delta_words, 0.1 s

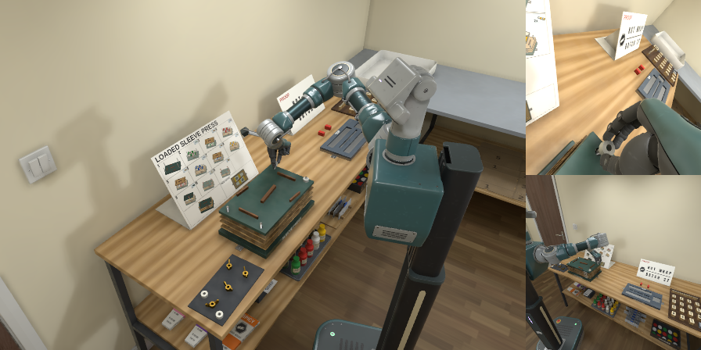R 45 911 1258, 1 100 -1, 34 0 94, 13, tips 14 31 125, 24 59 125, 6 58 126, -10 43 56, -22 42 51. Base. Camera 1062, 0 61 79, 100 0 0

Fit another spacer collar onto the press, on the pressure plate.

R down 4 tipaway 0 close 12t502515496i498491497m500493497r500500500l500500500 B500500500
